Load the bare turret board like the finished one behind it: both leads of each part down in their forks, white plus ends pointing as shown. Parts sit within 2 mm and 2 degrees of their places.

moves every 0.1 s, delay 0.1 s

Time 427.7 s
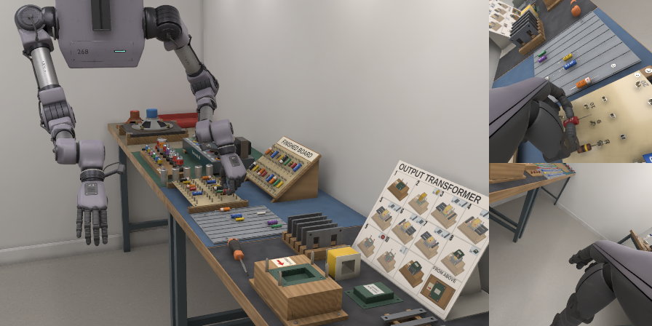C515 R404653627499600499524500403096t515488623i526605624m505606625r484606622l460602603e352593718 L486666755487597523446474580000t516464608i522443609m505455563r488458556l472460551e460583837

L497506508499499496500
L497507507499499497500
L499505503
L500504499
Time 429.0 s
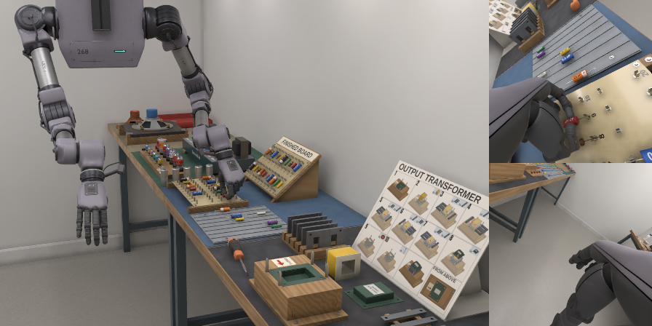C515 R404653627499600499524500403096t515488623i526605624m505606625r484606622l460602603e352593718 L485671757491597522444477580000t516464608i522443609m505455563r488458556l472460551e454585837

Lt500501500i500501500
Li500499500
Lt500501500
Lt500501500i500498500
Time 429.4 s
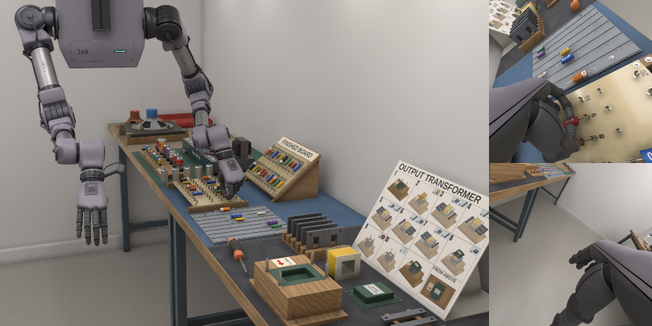C515 R404653627499600499524500403096t515488623i526605624m505606625r484606622l460602603e352593718 L485671757491597522444477580001t515465608i522443610m505455563r488458556l472460551e454585837

Lt500501500i500498500
Lt500502500i500496500
hold
Li500497500
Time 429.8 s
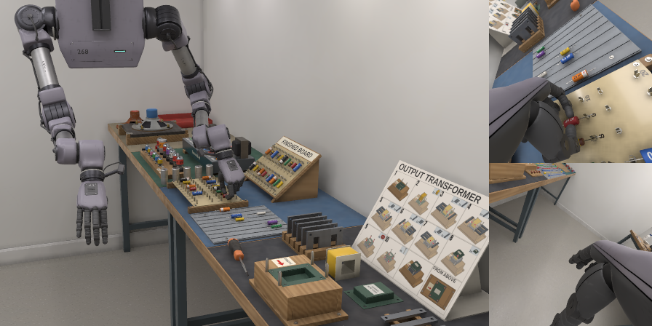C515 R404653627499600499524500403096t515488623i526605624m505606625r484606622l460602603e352593718 L485671757491597522444477580004t515467608i522440609m505455563r488458556l472460551e454585837

hold
L500498500i500498501
L500495500
L500489500m500501502r500501502l500501502
L500483499500501500500i500501500m500501506r500501505l500501504
